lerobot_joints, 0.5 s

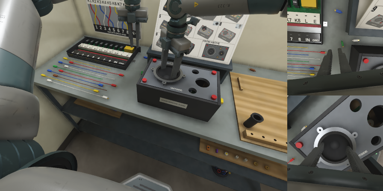R joints 113 3 -109 84 -64 76 119, 595 80 948, -1 0 -100, -71 -70 0, 73. L joints 113 35 -112 75 110 -87 48, 712 290 978, 0 0 -100, 21 -98 0, 20. Torso joints 602. Base. Camera 130 28 1323, 60 22 -77, 34 -94 0
{"right_j1.pos": 113.1, "right_j2.pos": 3.0, "right_j3.pos": -109.1, "right_j4.pos": 83.7, "right_j5.pos": -64.1, "right_j6.pos": 76.1, "right_j7.pos": 118.7, "right_grip.pos": 57, "left_j1.pos": 112.7, "left_j2.pos": 35.0, "left_j3.pos": -112.0, "left_j4.pos": 74.8, "left_j5.pos": 109.9, "left_j6.pos": -86.8, "left_j7.pos": 47.6, "left_grip.pos": 15, "t1.pos": 602.3, "forward.pos": 0.0, "left.pos": 0.0, "turn_left.pos": 0.0}

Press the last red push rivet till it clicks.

{"right_j1.pos": 112.4, "right_j2.pos": 3.0, "right_j3.pos": -109.6, "right_j4.pos": 84.3, "right_j5.pos": -64.8, "right_j6.pos": 75.2, "right_j7.pos": 119.2, "right_grip.pos": 66, "left_j1.pos": 112.8, "left_j2.pos": 35.0, "left_j3.pos": -112.0, "left_j4.pos": 74.9, "left_j5.pos": 109.9, "left_j6.pos": -86.8, "left_j7.pos": 47.6, "left_grip.pos": 15, "t1.pos": 602.4, "forward.pos": 0.0, "left.pos": 0.1, "turn_left.pos": 0.0}
